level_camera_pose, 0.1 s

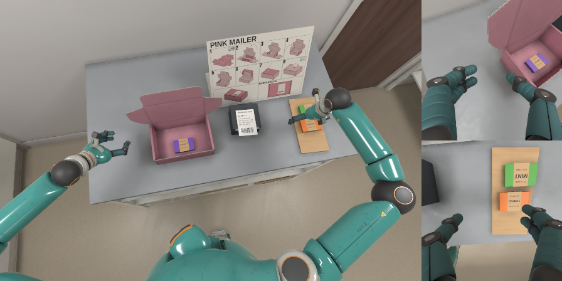R 385 870 373, -1 99 14, 99 -1 16, 101, tips 0 -60 146, 12 59 147, -12 59 146. L -326 828 272, 29 71 64, 91 -1 -41, 50, tips 0 34 145, 12 -33 146, -12 -33 146. Base. Camera 1852, 1 95 31, 100 -1 0
R596718343499599514599499516101t500500500i500500500m500500500 L418707318529571564591499459050t500500500i500500500m500500500 B500500500

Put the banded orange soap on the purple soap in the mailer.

R607723346499599514599498516103t500499500i500501500
